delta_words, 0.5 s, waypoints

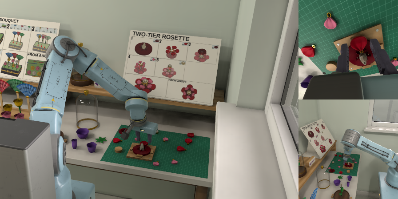R -2 732 1182, 10 97 20, 93 -2 -37, 39. Camera 775, 2 42 91, 100 -5 0

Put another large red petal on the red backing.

R left 32 up 5 tipnear 6 ccw 29 tipright 8 open 4
